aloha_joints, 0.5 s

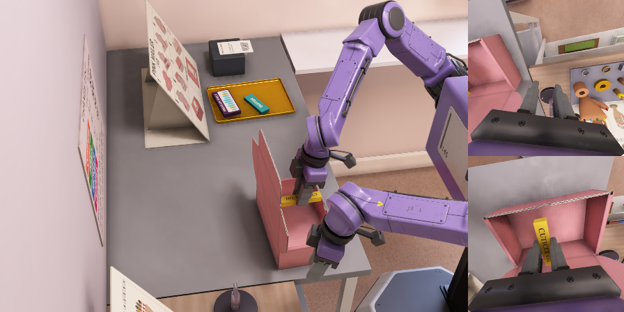R joints 136 4 48 91 -28 -68 73, 515 2 110, 18 2 -98, -8 100 0, 20. L joints 148 42 33 104 -37 -72 37, 537 242 144, 23 -7 -97, 34 94 1, 30. Torso joints 625. Camera 804 991 1186, -9 -73 -68, -99 13 0
[2.588, 0.727, 0.584, 1.808, -0.649, -1.259, 0.651, 0.32, 2.381, 0.076, 0.833, 1.580, -0.480, -1.195, 1.282, 0.21, 0.625]

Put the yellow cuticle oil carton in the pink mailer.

[2.588, 0.726, 0.584, 1.808, -0.648, -1.260, 0.651, 0.32, 2.230, 0.008, 0.747, 1.562, -0.627, -1.004, 1.265, 0.19, 0.624]
